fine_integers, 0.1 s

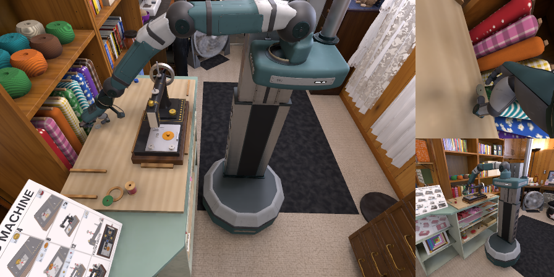R 124 -734 892, -29 -17 -94, 46 -89 1, 21, tips 17 22 107, 17 72 108, 6 44 74. Base. Camera 807 -253 1606, -66 0 -75, -3 100 2
12437,-73442,89180,29191,7147,-5024,2130,1667,2154,10668,1687,7174,10784,608,4395,7414,0,0,0

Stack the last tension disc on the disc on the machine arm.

12596,-73285,88700,29193,7143,-5031,2093,1670,2135,10668,1688,7254,10782,610,4392,7366,10,0,-2
